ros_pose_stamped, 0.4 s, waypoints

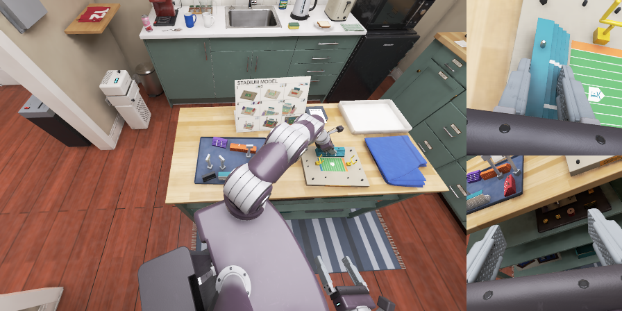R 252 -89 193, 29 87 -39, 90 -38 -19, 94. L 657 312 58, 65 -29 -70, -40 -91 0, 32. Base. Head 67 60. Camera -48 45 854, 20 47 -86, 92 -38 0
right_pose: {position: {x: 0.2516, y: -0.0894, z: 0.1927}, orientation: {x: -0.724, y: -0.415, z: -0.409, w: 0.368}}
right_gripper: {position: 0.0940}
left_pose: {position: {x: 0.6566, y: 0.3118, z: 0.0578}, orientation: {x: 0.902, y: -0.190, z: 0.380, w: 0.082}}
left_gripper: {position: 0.0324}
base: {forward: 0.0000, left: 0.0000, turn_left: 0.000}
head: {pan: 1.177, tilt: 1.045}

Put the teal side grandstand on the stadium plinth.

right_pose: {position: {x: 0.2515, y: -0.0893, z: 0.1928}, orientation: {x: -0.724, y: -0.416, z: -0.410, w: 0.368}}
left_pose: {position: {x: 0.6562, y: 0.3119, z: 0.0527}, orientation: {x: 0.901, y: -0.190, z: 0.381, w: 0.081}}
left_gripper: {position: 0.0000}
base: {forward: 0.0001, left: 0.0002, turn_left: 0.000}
head: {pan: 1.175, tilt: 1.046}
